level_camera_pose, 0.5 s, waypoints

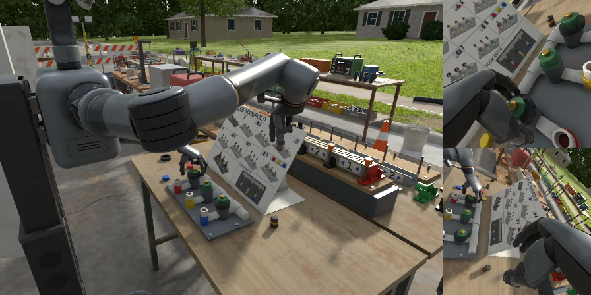R 163 296 743, 0 100 0, 1 0 100, 46, tips 17 16 124, 26 78 125, 6 78 125, -13 40 67. L -131 577 1081, -1 100 -1, -100 -1 -3, 68, tips 16 -4 124, 27 -89 125, 6 -89 125, -13 -40 67. Base. Camera 665, 0 39 92, 100 0 0
R541574436500600500501500600046t500500500i500500500m500500500r500500500 L467644520499600499400499497068t500500500i500500500m500500500r500500500 B500500500

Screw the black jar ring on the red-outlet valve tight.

L468644520500600499448499414069t500499500
